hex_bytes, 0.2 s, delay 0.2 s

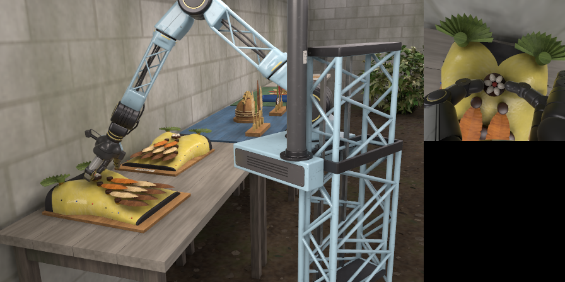R -461 491 1471, -53 83 15, 24 -3 97, 39, tips 0 -32 158, 30 125 157, 0 30 162, -30 126 156. Base. Camera 1399, -1 25 97, 100 4 0

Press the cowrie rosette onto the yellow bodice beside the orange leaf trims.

7DB803839800800800D6F800800800800800800800800800800800800800800800
